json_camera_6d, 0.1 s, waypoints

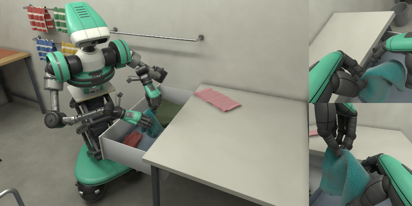R -57 106 1342, 51 46 73, 83 -1 -56, 92, tips 15 -7 124, 21 100 126, 4 100 126, -13 100 122, -28 99 105. L -15 29 1344, 3 86 51, -57 -40 71, 3, tips 18 -40 123, 20 -59 126, 4 -56 125, -13 -51 122, -27 -53 110. Base. Camera 976, -4 -87 -50
{"right": {"position": [-0.057, 0.106, 1.342], "rotation": [0.248, -0.890, 0.384, 0.826, -0.014, -0.564], "gripper": 0.092, "thumb": [0.015, -0.007, 0.124], "index": [0.021, 0.100, 0.126], "middle": [0.004, 0.100, 0.126], "ring": [-0.013, 0.100, 0.122], "little": [-0.028, 0.099, 0.105]}, "left": {"position": [-0.015, 0.029, 1.344], "rotation": [-0.819, 0.312, -0.482, -0.574, -0.403, 0.713], "gripper": 0.003, "thumb": [0.018, -0.040, 0.123], "index": [0.020, -0.059, 0.126], "middle": [0.004, -0.056, 0.125], "ring": [-0.013, -0.051, 0.122], "little": [-0.027, -0.053, 0.110]}, "base": [0.000, 0.000, 0.000]}

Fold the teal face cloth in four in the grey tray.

{"right": {"position": [-0.055, 0.101, 1.341], "rotation": [0.247, -0.890, 0.384, 0.825, -0.014, -0.565], "gripper": 0.091, "thumb": [0.015, -0.006, 0.125], "index": [0.021, 0.100, 0.126], "middle": [0.004, 0.100, 0.126], "ring": [-0.013, 0.101, 0.122], "little": [-0.028, 0.101, 0.105]}, "left": {"position": [-0.015, 0.029, 1.344], "rotation": [-0.813, 0.322, -0.485, -0.581, -0.401, 0.708], "gripper": 0.000, "thumb": [0.018, -0.062, 0.113], "index": [0.020, -0.043, 0.120], "middle": [0.004, -0.050, 0.122], "ring": [-0.013, -0.052, 0.122], "little": [-0.027, -0.053, 0.110]}, "base": [0.000, 0.000, 0.000]}
